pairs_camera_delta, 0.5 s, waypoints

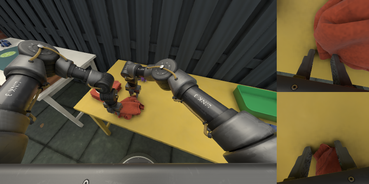R -36 26 769, 3 58 81, 94 26 -22, 45. L -160 148 658, 0 64 77, 94 26 -22, 32. Base. Camera 1418, 0 -65 -76

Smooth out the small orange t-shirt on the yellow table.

R: position x=+0 y=+0 z=+2 grip=-20 | L: position x=+0 y=+1 z=+1 grip=-32 | base forward=+0 left=+0 turn_left=+0.0
